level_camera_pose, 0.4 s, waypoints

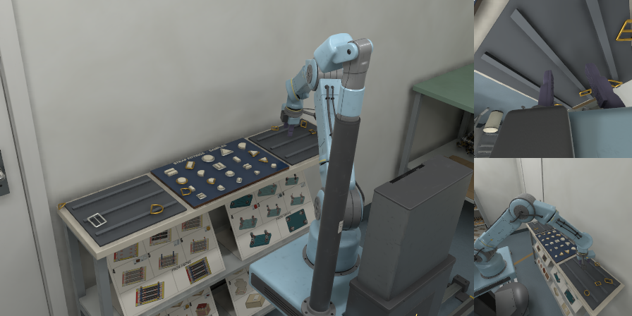R 232 945 1803, -5 99 13, -22 -14 97, 46. Base. Camera 1847, 2 51 86, 100 -3 0
R558736701495599513478486597046 B500500500

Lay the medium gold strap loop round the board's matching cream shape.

R574738730491597523515478596046
